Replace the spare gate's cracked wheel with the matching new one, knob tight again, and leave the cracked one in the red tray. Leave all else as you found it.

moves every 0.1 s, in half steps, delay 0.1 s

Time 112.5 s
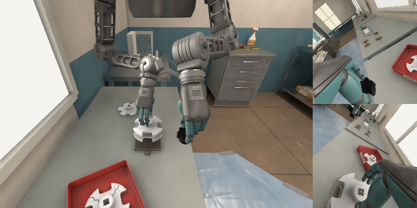C533 R490598374500600500473500404062t515508625i524585626m507585625r490541559e429551461 L518573324500600500492500600020t514478624i515432625m507455562r490457556e573531420

R525472584r500499505 L457528577
R529490600r500499504 L453530584
R531496603 L452530586
R529498600r500500501e495484553 L452528586e495528540
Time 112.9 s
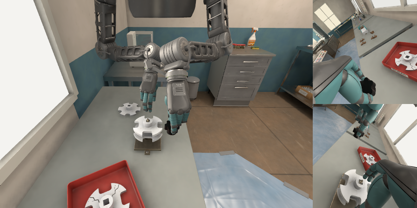C533 R495590389500600500473500404072t515503625i523590626m507591625r490540565e429550470 L509578339500600500493500600020t514478624i515432625m507455562r490457556e572538428

R529498600e494484548 L452530588501500498500
R529496600e496482549 L453530584
R529498602e500480550 L453532584
R529498602e503480549 L456532581
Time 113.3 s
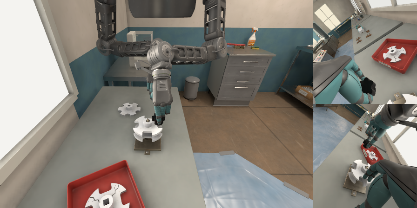C533 R501589411500600500473500404072t515503625i523590626m507591625r490540566e428546481 L499584357500600500493500600020t514478624i515432625m507455562r490457556e570544437

R529498600e504480545 L460532574
R529496600e504480543 L467526557
R529496600e507478542 L476522541
R528496596e510480538 L488514521
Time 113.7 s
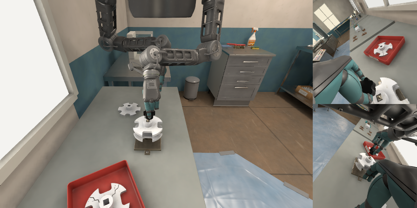C533 R507589432500600500473500404072t515503625i523590626m507591625r490540566e428542491 L491591372500600500493500600020t514478624i515432625m507455562r490457556e567547445

R527498587500502500500e511482532
R522498569
R515498550
R507500527
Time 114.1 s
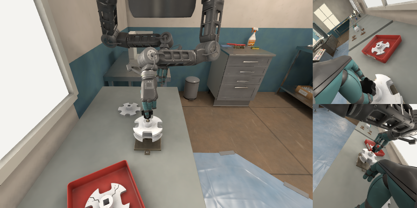C533 R512588450500600500472500404072t515503625i523590626m507591625r490540566e430538498 L489592375500600500493500600020t514478624i515432625m507455562r490457556e566548446

hold
hold
hold
hold
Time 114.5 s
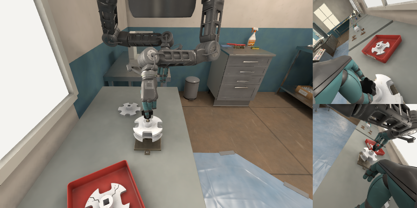C533 R513588454500600500472500404072t515503625i523590626m507591625r490540566e430537499 L489592375500600500493500600020t514478624i515432625m507455562r490457556e566548446

L502504499
L502508499
L502512499
L502512499
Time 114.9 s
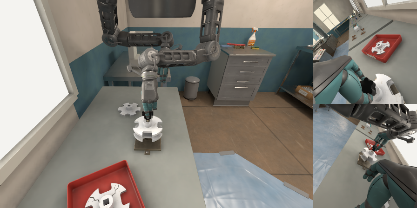C533 R513588454500600500472500404072t515503625i523590626m507591625r490540566e430537499 L489593375500600500493500600020t514478624i515432625m507455562r490457556e567548446

L502512499
L500512500
L499512502
L500508500
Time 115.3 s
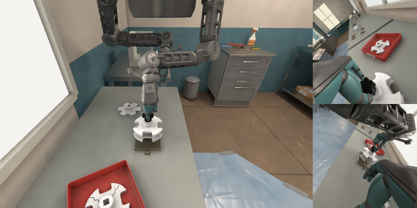C533 R513588454500600500472500404072t515503625i523590626m507591625r490540566e430537499 L490596374500600500493500600020t515478624i515432625m507455562r490457556e567548446

Lt502479494i504521493
L502502501t502474492i504525491
Lt503469490i505530489
Lt503464487i506535485
L502502501500516500500t505459483i508539481
L500502500500538500500t505457481i508541479
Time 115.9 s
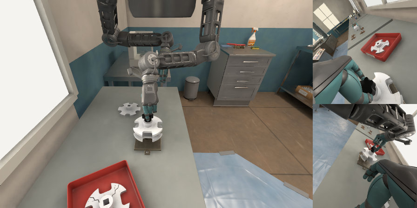C533 R513588454500600500472500404072t515503625i523590626m507591625r490540566e430537499 L489597374500600500494500600019t515477624i515432625m507455562r490457556e566548447

L500502500500556500500
L498502499498564499500e563484470
L498502499498570501500t504458481
L498500499499572502500
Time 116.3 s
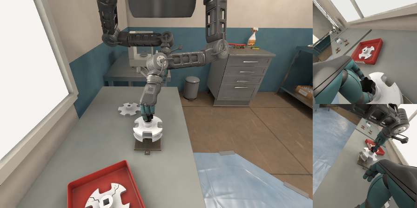C533 R513588454500600500472500404072t515503625i523590626m507591625r490540566e430537499 L489597375501600500533500594018t516476624i515432625m507455562r490457556e576546443

L496500499500570500500
L496500499500570500500
L496496499499550502500
L496492499499524502500
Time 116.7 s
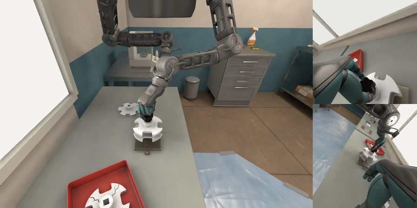C533 R513588454500600500472500404072t515503625i523590626m507591625r490540566e430538499 L490597375501600500574499567018t516476624i515432625m507455562r490457556e586540434

L496490499
hold
hold
L501496502t501471490i505529489
L508500507t500493499i501507499
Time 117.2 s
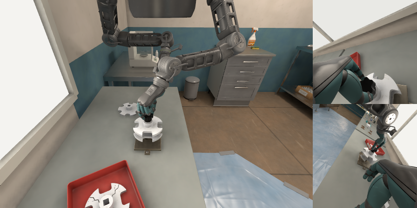C533 R513588454500600500472500404072t515503625i523590626m507591625r490540566e430538499 L490597375501600500577499563018t516476624i515431625m507455562r490457556e588538432

L512500508t500502500i500499500
L513500512t500504500i500498500
L510502530t500510499i500497499m500500501r500501501
L507504546t500512500i501492499m500501506r500502505
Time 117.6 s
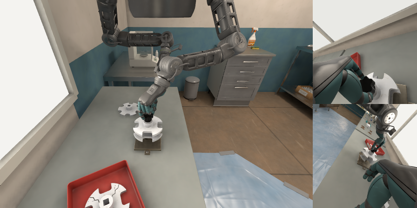C533 R513588454500600500472500404072t515503625i523590626m507591625r490540566e430537499 L491596376500600499578501563022t516477624i514424626m507455562r490457556e590538433

L510504553t500508500i503496499m500500507r500503506
L521504544m500500506r500502507e529502521
L534504527t499500500m500500506r500501505e535494514
L541504508i501505500m500501505r500500504
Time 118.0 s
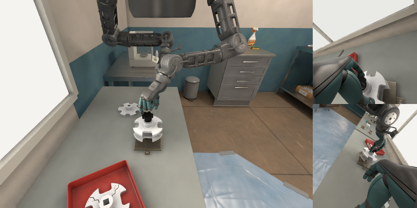C533 R513588454500600500472500404072t515503625i523590626m507591625r490540566e430537499 L492596385500600499577501563039t516488624i515413625m507456569r490460562e594540438

L543504488i500507500
L544504469i499508500
L535504452i496505500
L519502443
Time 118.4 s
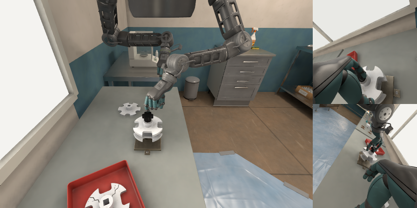C533 R513588454500600500472500404072t515503625i523590626m507591625r490540566e430537499 L499597385499600500578501562033t515487624i520422625m506457574r490460566e600537439

L489502451i495491501
L470502468i497489501
L459502490i498488501
L454502509i499488500
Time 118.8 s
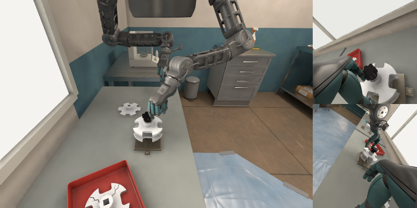C533 R513588454500600500472500404072t515503625i523590626m507591625r490540566e430537499 L500597375500600500577500563031t515487624i514425625m507457574r490460566e597536434

L456504531i501492500
L469504543i502497500
L489502545i502501500
L505502541i502504500
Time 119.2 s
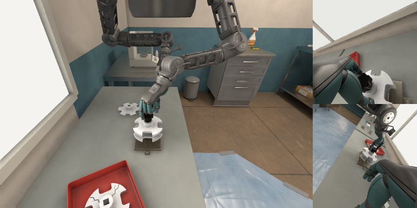C533 R513588454500600500472500404072t515503625i523590626m507591625r490540566e430537499 L492597380500600500577500563039t515487624i513410625m507457574r490460566e592539435

L523502530i502506500
L537502517i502508501
L543502496i501509501
L545502475i499511500
